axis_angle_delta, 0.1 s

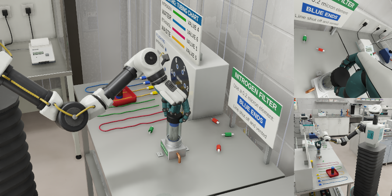R 481 -555 162, 0 0 -100, 21 -98 0, 46, tips 14 16 124, 24 76 125, 6 77 125, -10 40 62, -21 40 56. Base. Camera -372 -1217 865, 63 59 -51, 68 -73 0

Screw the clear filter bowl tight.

position: 0.1 -0.1 0.0; rotation: 0.01 0.01 -1.00 9.5; gripper: 3.0; thumb: 0.5 4.3 -1.5; index: -0.2 -2.3 -0.6; middle: 0.0 -2.1 -0.7; ring: 0.0 0.0 -0.3; little: 0.0 0.0 -0.1
base: 0.0 0.0 0.0
